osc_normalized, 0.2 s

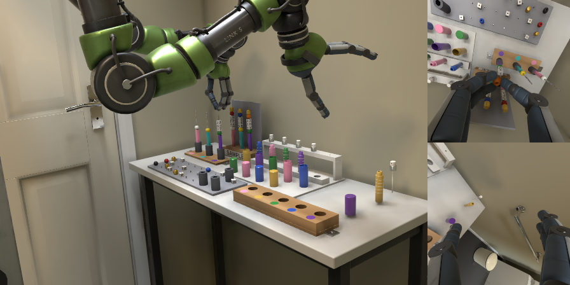R 579 -349 300, 78 -24 -58, 47 -39 79, 126, tips 0 -75 146, 12 74 147, -12 74 147. L 653 218 192, -2 1 -100, -16 99 2, 5, tips 0 11 145, 12 -11 147, -12 -11 146. Base. Camera -174 -952 416, 55 80 -24, 81 -58 -7

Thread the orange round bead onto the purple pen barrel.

[0.000, 0.000, 0.000, 0.000, 0.000, 0.000, -1.00, 0.000, 0.000, 0.000, 0.000, 0.000, 0.000, 0.000, 0.000, 0.000, 0.003, 0.004, 0.000, 0.000, 0.000, 0.000, 1.00, 0.000, 0.000, 0.000, 0.000, 0.000, 0.000, 0.000, 0.000, 0.000, 0.000, 0.000, 0.000]
